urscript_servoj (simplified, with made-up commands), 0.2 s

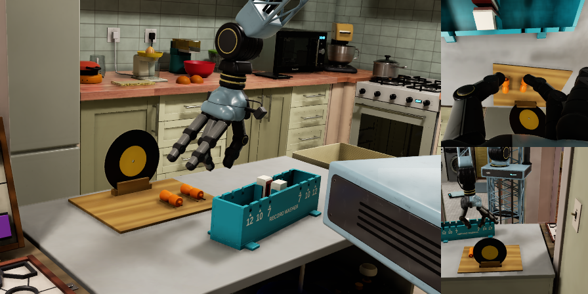R joints 14 50 29 94 -27 40 -88, 787 96 135, 4 9 -100, -40 91 6, 38, tips 0 -32 175, 30 124 157, 0 29 178, -30 124 158. Torso joints 623. Camera -338 605 486, 88 -40 -25, -40 -92 7
servoj([0.2469, 0.8774, 0.5067, 1.6360, -0.4742, 0.7042, -1.5300])
rq_move(192)
set_thumb([0.000, -0.032, 0.175])
set_index([0.030, 0.124, 0.157])
set_middle([0.000, 0.029, 0.178])
set_ring([-0.030, 0.124, 0.158])
set_torso([0.623])

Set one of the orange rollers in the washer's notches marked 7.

servoj([0.1557, 0.9662, 0.4851, 1.4830, -0.4628, 0.7792, -1.4779])
rq_move(191)
set_index([0.030, 0.124, 0.158])
set_middle([0.000, 0.030, 0.178])
set_ring([-0.030, 0.125, 0.157])
